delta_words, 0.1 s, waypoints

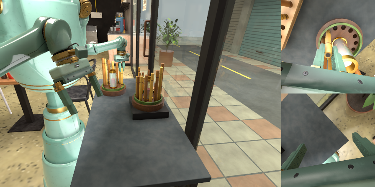R -158 234 419, 37 91 -15, -38 0 -93, 110. L -138 375 1188, 0 100 0, -88 0 -47, 16. Base. Camera 567, 1 44 90, 100 -3 0

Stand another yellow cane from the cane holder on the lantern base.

R away 1 L down 9 close 16 B500500500
